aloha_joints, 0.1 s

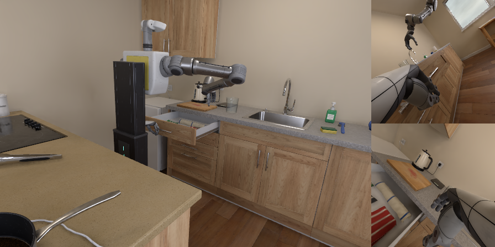R joints 52 76 -83 136 10 -54 86, 547 -226 1054, 17 5 -98, 95 27 18, 71, tips 11 7 134, 25 94 136, 7 95 135, -11 95 131. L joints 25 53 -108 97 -99 -43 139, 256 115 768, 29 -41 -86, -49 71 -51, 0, tips 17 -44 134, 25 -55 135, 6 -54 135, -11 -54 131. Torso joints 861. Base. Camera -1046 -1164 1400, 77 57 -28, 61 -80 4
[0.434, 0.922, -1.893, 1.698, -1.734, -0.757, 2.426, 0.00, 0.017, -0.044, 0.134, 0.025, -0.055, 0.135, 0.006, -0.054, 0.135, -0.011, -0.054, 0.131, 0.912, 1.333, -1.457, 2.366, 0.181, -0.936, 1.501, 0.69, 0.011, 0.007, 0.134, 0.025, 0.094, 0.136, 0.007, 0.095, 0.135, -0.011, 0.095, 0.131, 0.861, 0.000, 0.000, 0.000]

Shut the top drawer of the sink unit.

[0.425, 0.918, -1.870, 1.696, -1.697, -0.760, 2.412, 0.00, 0.018, -0.047, 0.133, 0.025, -0.053, 0.135, 0.006, -0.053, 0.134, -0.011, -0.055, 0.131, 0.912, 1.332, -1.457, 2.365, 0.182, -0.936, 1.501, 0.69, 0.011, 0.007, 0.134, 0.024, 0.095, 0.135, 0.007, 0.095, 0.135, -0.011, 0.095, 0.131, 0.861, 0.000, 0.000, -0.001]
